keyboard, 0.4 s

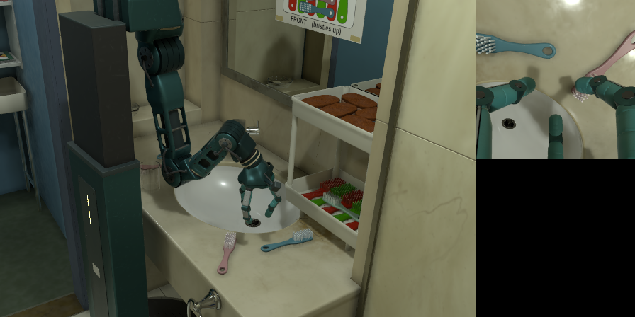R 68 752 1210, 1 100 -5, -100 1 -4, 55, tips 0 -36 152, 31 18 152, -31 18 152. Base. Camera 855, 1 43 90, 100 -3 0

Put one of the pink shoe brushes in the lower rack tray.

> a52 f8 s27 k3 e10 j6 x1
